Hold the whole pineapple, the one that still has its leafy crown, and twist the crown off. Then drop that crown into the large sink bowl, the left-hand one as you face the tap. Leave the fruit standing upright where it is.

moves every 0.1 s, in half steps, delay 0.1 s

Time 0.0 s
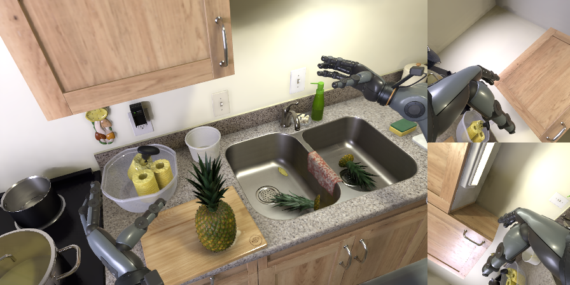C539 R564606438401484500501496600096t517487622i529606624m506607625r482607621e654686381 L447603338518491598596523485096t517513622i529394624m506393625r482393621e478693249

hold
Lt500501499i500498499
Lt500508497i501491496m500495498r500498499
Lt500516492i502484491m500490494r499492495
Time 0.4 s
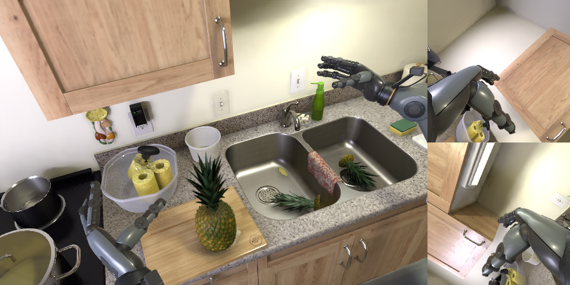C539 R564606438401484500501496600096t517487622i529606624m506607625r482607621e654686381 L447603338518491598596523485096t517513622i529394623m506393625r482393621e478693249

Lt500520488i502479485m500481487r498485490
Lt500517488i502482487m500481486r498483488
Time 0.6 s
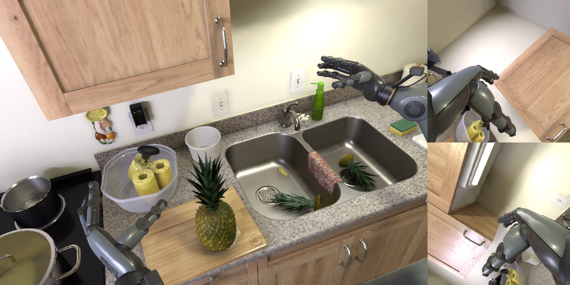C539 R564606438401484500501496600096t517487622i529606624m506607625r482607621e654686381 L447603338518491598596523485096t517523617i530385620m506387621r482389618e478693249

Lt500510491
Li501495494m500493494r499492494
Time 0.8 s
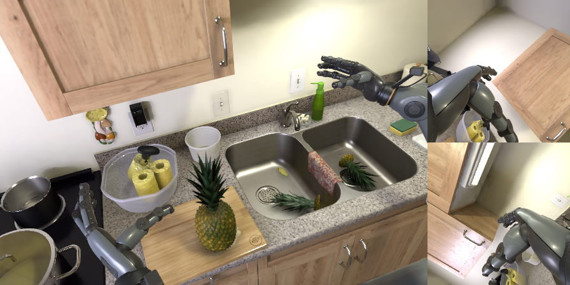C539 R564606438401484500501496600096t517487622i529606624m506607625r482607621e654686381 L447603338518491598596523485096t517534610i531373610m506374612r480377611e478693249

Lm500497497r499494495
hold
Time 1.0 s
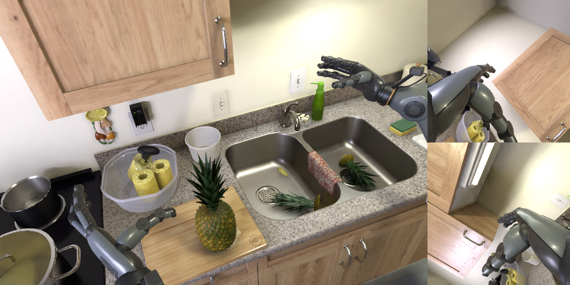C539 R563606438401484500501496600096t517487622i529606624m506607625r482607621e654686381 L447603338518491598596523485096t517536607i532371608m506370608r480373607e478693249

Rt500499499i500502499
Rt500492497i501509496m500505498r500502499
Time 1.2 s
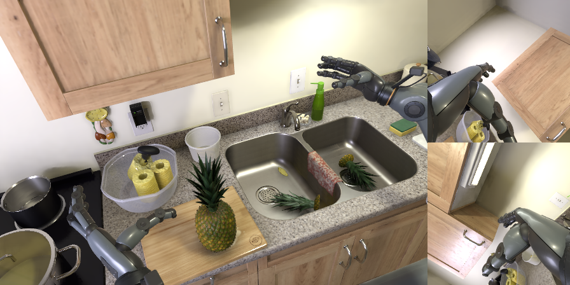C539 R564606438401484500501496600096t517487622i529606623m506607625r482607621e654686381 L447603338518491598596523485096t517537606i532371607m506369607r480370605e478693249

Rt500484492i501513493m500514492r499510495
Rt500480488i502521486m500517488r499514491
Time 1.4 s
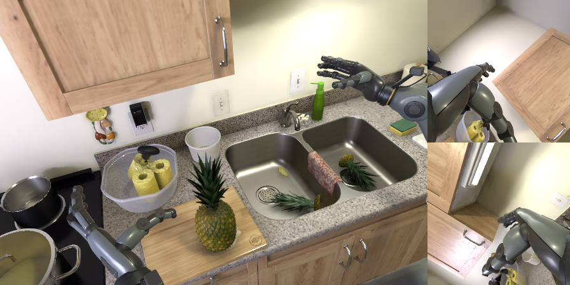C539 R564606438401484500501496600096t517486621i529607623m506608624r482607621e654686381 L447603338518491598596523485096t517537606i532371606m506369607r480370604e478693249

Rt500483487i502518485m500516487r498520485
Ri502513488m500511490
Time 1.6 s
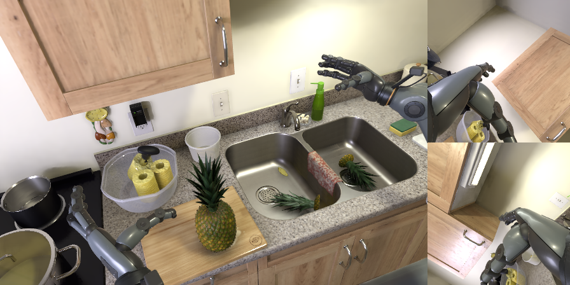C539 R564606438401484500501496600096t517470613i531621616m506621616r481617615e654686381 L447603338518491598596522485096t517537606i532370606m506369607r480370604e478693249

Rt500495495i501506493m500508493r499510491
Rm500505497
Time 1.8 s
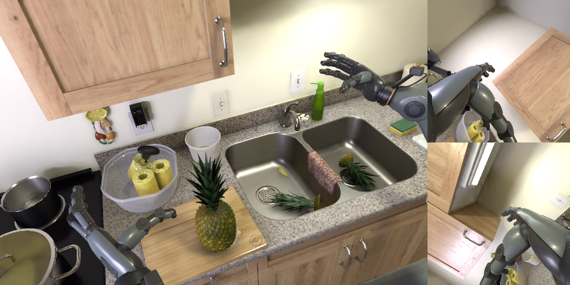C539 R564606438401484500501496600096t517464607i532629608m506628610r480628606e654686381 L447603338518491598596523485096t517537606i532370606m506369607r480370604e478693249

hold
R500504500 L500504500
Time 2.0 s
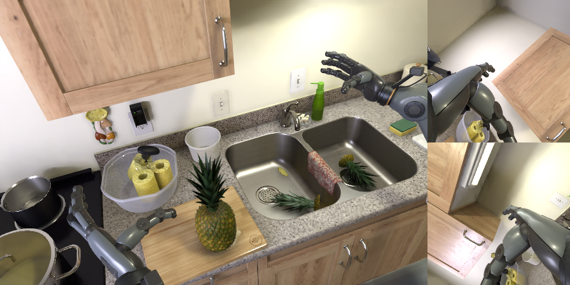C539 R564606438401484500501496600096t517463606i532629606m506631608r480630604e654686381 L447603338518491598596523485096t517537606i532370606m506369607r480370604e478693249

R500514500e500514500 L500514500e500514500
R500528500e500528502 L500526500e498528500
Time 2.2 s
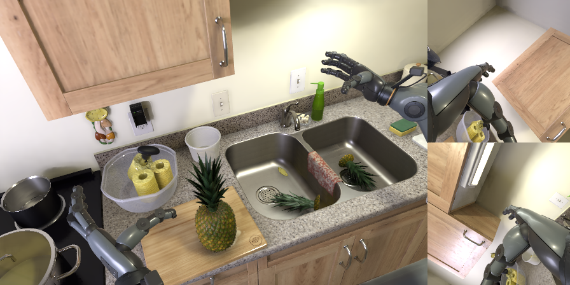C539 R564607438401484500501496600096t517463606i532630606m506632608r480630604e654687381 L447604338518491598596522485096t517537606i532370606m506369607r480370604e479695249

R500540500e500540500 L500538500e500538500
R500548500e500546496 L500548500e508548501
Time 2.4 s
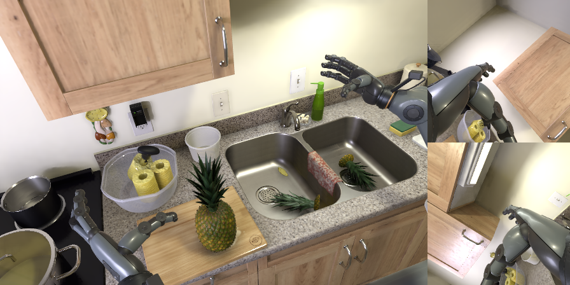C539 R564610438401484500501496600096t517463606i532630606m506632608r480630604e654689381 L447606338518491598596522485096t517537606i532370606m506369607r480370604e479697249

R500548500e502546496 L500550500e508548501
R500544500e502542498 L502544500e504544500
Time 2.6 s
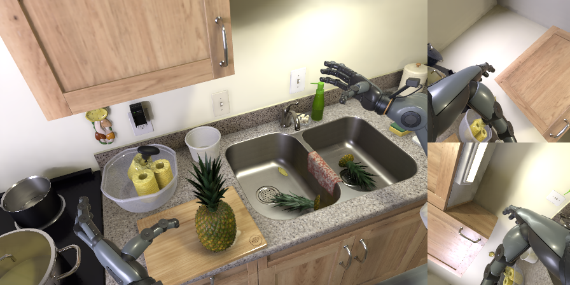C539 R563617438401484500501496600096t517463606i532630606m506632608r480630604e654697380 L447613338518491598596522485096t517537606i532370606m506369607r480370604e480705250

R500538500e500538500 L502538500e498538500
R500536500e500538502 L500536500e498538500
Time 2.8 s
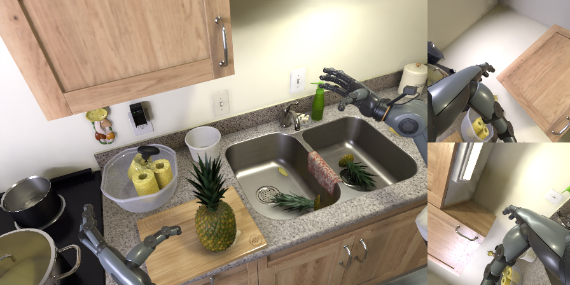C539 R563621438401484500501496600096t517463606i532630606m506632608r480630604e654701380 L447618338518491598596522485096t517537606i532370606m506369607r480370604e480709250

R500538500e500538502 L498538500e498538500
R500540500e500542500 L500542500e500542500
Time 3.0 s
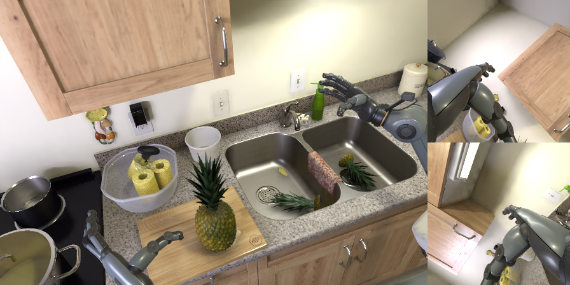C539 R563624438401484500501496600096t517463606i532630606m506632608r480630604e654703381 L447621338518491598596522485096t517537606i532370606m506369607r480370604e480711250

R500542500e500542500 L500542500e502542500
R502538500e500540500 L500538500e500538500
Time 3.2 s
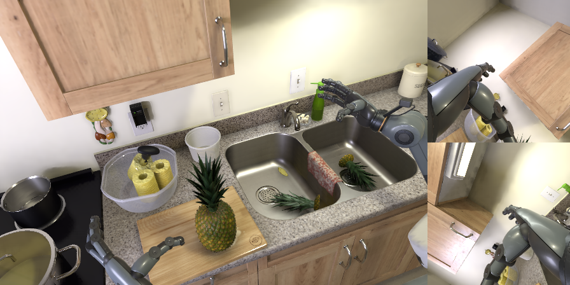C539 R563630438401484500501496600096t517463606i532630606m506632608r480630604e654710380 L447627338518491598596522485096t517537606i532370606m506369607r480370604e480718250

R500536498e500538500 L500536500e500538500
R500536498e500538500 L500538500e500538500
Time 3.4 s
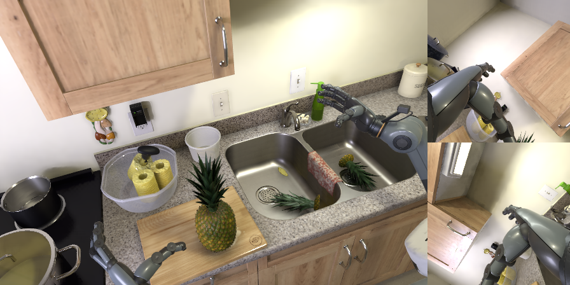C539 R564634438401484500501496600096t517463606i532630606m506632608r480630604e654714380 L447631339518491598596523485096t517537606i532370606m506369607r480370604e480722250

R500534500e500536502 L500534500e496534500
R500524500e497530508 L500524500e488526499
